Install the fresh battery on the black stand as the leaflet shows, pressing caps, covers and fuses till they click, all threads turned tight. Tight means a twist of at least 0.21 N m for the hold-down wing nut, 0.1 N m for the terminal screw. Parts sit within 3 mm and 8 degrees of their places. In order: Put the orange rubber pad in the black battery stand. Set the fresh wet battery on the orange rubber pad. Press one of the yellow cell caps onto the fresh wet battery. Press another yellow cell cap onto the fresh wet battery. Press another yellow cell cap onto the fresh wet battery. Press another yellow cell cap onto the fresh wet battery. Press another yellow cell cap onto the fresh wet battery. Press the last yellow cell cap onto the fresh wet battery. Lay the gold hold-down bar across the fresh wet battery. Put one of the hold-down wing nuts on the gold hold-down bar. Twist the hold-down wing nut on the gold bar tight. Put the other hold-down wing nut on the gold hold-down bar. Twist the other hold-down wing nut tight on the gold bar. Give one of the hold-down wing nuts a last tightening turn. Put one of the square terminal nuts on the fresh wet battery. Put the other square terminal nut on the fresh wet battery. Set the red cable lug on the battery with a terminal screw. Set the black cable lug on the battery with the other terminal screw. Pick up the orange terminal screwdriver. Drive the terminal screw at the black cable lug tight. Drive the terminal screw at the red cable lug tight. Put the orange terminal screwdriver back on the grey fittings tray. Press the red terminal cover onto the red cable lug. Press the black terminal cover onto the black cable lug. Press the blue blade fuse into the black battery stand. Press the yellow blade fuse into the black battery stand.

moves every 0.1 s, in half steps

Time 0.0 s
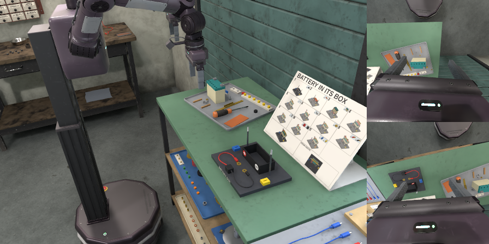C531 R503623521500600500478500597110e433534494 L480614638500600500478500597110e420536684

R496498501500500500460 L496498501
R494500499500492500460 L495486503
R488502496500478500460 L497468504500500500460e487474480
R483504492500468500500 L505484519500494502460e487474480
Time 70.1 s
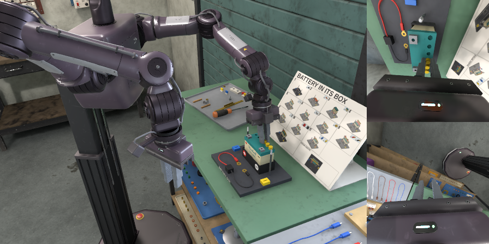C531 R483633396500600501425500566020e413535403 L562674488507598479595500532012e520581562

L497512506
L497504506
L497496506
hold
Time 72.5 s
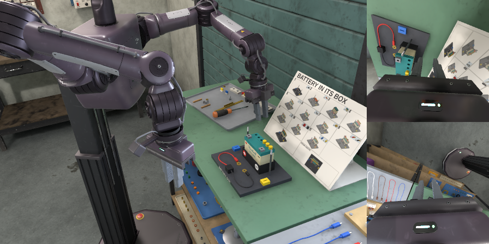C531 R484633396500600500425500566020e413535404 L566667520512598483583500555027e517576590

L511520607500476500500e479506566
L511522607500476500500e477512559
L511526607500476500500e473514559
L513524607500476500500e475510549
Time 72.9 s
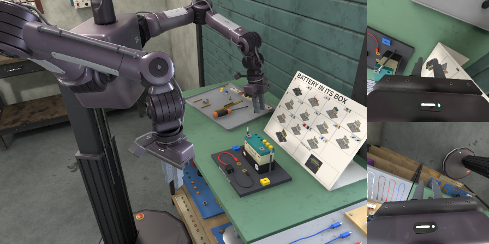C531 R483633395500600501425499566020e413535403 L569672543515598485572500569027e512578605

L513522607500476500500
L513520605500476500500
L509524606500476500500
L511522605500476500500
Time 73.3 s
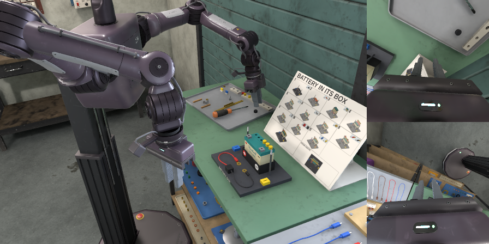C531 R483633396500600501425500566020e413535403 L572677566517598488558500581027e505581616

L511522607500476500500e476510527
L511522605500476500500e481506522
L511522605500476500500e483508518
L511522605502476498500e486514516
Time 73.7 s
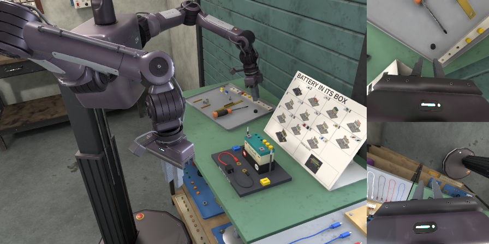C531 R483633396500600500425500566020e413535403 L574682586518598490544501590027e499583622

L511522605502476500500e491516509
L512522603500476500500e497512504
L510522598500476498500e498512502
L507518578500482498500
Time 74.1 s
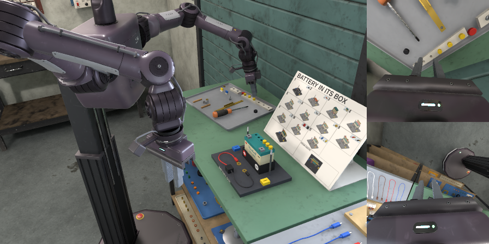C531 R484633396500600500425500566020e413535403 L577688612520598495525500597027e497585625

L503514551500488500500
L501508524
hold
hold
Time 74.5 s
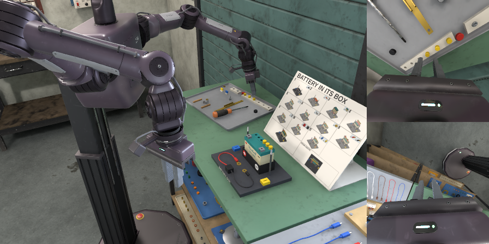C531 R484633396500600500425500566020e413535403 L578690619520598496520500598027e497587624

hold
hold
hold
L498498498
hold
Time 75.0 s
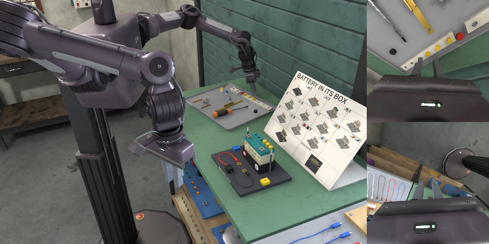C531 R483633396500600500425500566020e413535403 L578690618520598496520500598027e497587624

hold
hold
L496516497500498500500
L498534498
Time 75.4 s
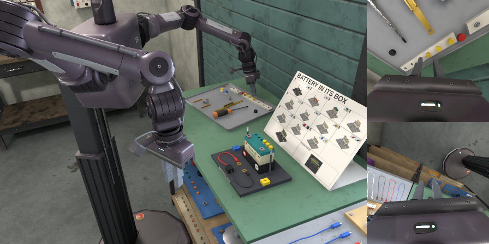C531 R483633396500600500425500566020e413535403 L578693618520598496519500598027e498588624

L498538500
L498532500
L496518499
L498504500500500498500
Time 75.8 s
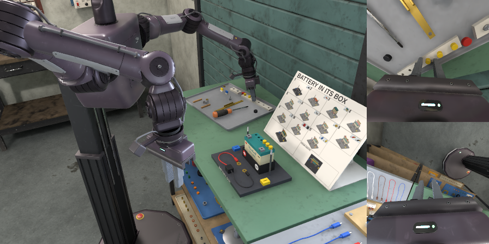C531 R484633396500600500425500566020e413535403 L578699618520598496519500598027e499591622

L498498500
L496498499500500500473
hold
hold
hold
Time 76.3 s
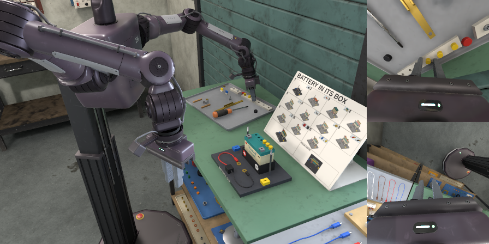C531 R483633396500600500425500566020e413535403 L578699618520598496519500598027e499591622

hold
hold
hold
hold
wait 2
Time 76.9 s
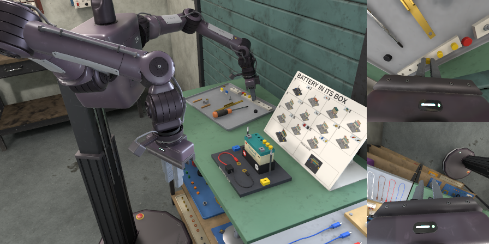C531 R483633396500600500425500566020e413535403 L578699618520598496519500598012e499591622

L498474500
L497450493
L492434471500508500500
L488430442500516500500e493464509
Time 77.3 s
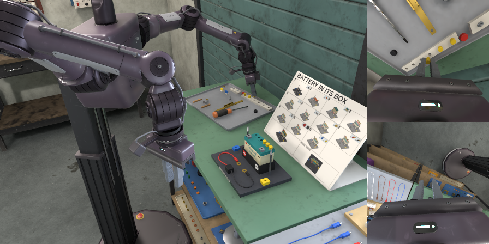C531 R484633396500600500425500566020e413535403 L578690615520598495521500598012e497587625

L486442415500520500500e500470500
L484462397500524500500e510480489
L483474391500526500500
L483476393500526500500
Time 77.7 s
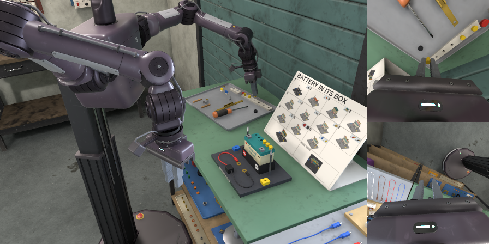C531 R483633396500600500425500566020e413535403 L575681594520598492538500593012e497582624

L481474392500526500500
L481472392500526500500
L481472392500526500500e531486464
L481474392500526502500e534482458
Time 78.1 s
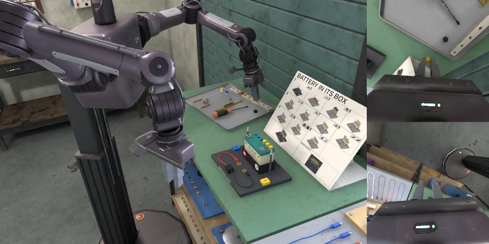C531 R483633396500600500425500566020e413535403 L571675571518598489555499583012e502580619

L483474393500526502500e535486454
L483474393500526500500e536492448
L483472393498526500500e534486444
L481472394498526500500
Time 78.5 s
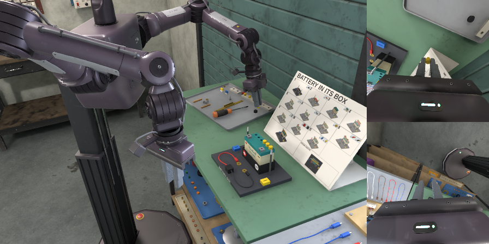C531 R484633396500600500425500566020e413535403 L568670547515598486571500571012e510577608

L481474394500526500500
L481476394500526500500
L481476394500526500500
L483478395498526500500e523486421
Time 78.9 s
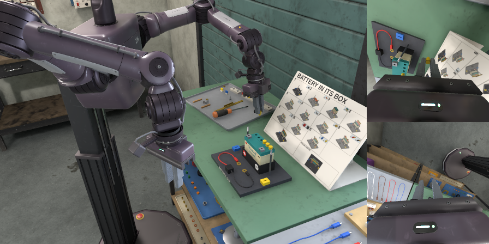C531 R483633395500600500425500566020e413535404 L564664523512598483583500555012e516575594

L483482395498526500500
L483488395500524500500
L482496400500522500500
L484504417498520500500
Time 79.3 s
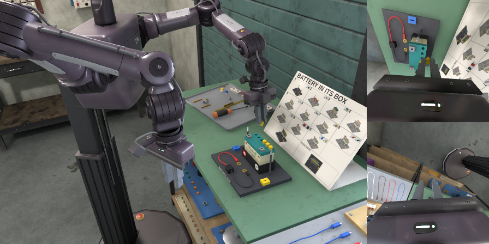C531 R483633395500600500425500566020e413535404 L561662499508598481592500539012e520573575

L489520450498514500500
L495530481
L498520500
L499506506
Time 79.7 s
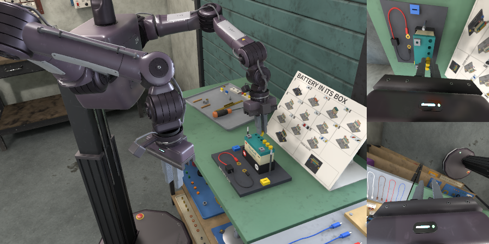C531 R483633395500600501425500566020e413535404 L560667492507598480594500533012e520577569

hold
hold
hold
hold
